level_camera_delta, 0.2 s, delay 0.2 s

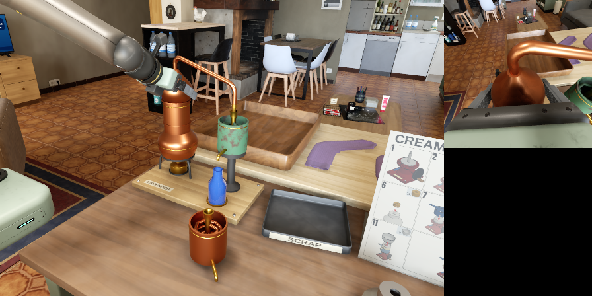R -122 235 865, 42 57 71, 86 1 -51, 100. Base. Camera 499, 1 43 90, 100 -3 0

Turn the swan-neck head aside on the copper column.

R500479499500500499490 B500500500
